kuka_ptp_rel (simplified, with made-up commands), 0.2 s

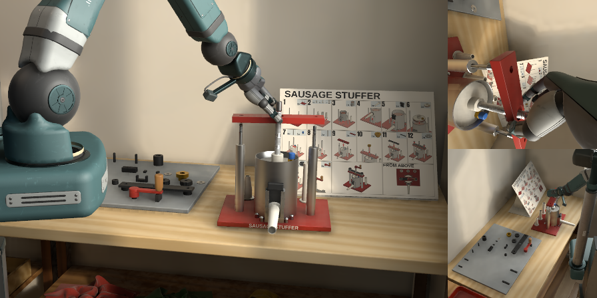R joints -34 20 121 -14 -57, 549 300 1103, 65 -18 -74, 25 97 -1, 21, tips 16 23 124, 17 73 125, 6 45 63. Torso joints 730. Base. Camera 149 -1077 1391, 19 95 -25, 98 -19 1

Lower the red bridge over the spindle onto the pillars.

PTP_REL {A1 0.02, A2 0.48, A3 0.21, A4 -0.79, A5 1.06}
GRIP(6.3)
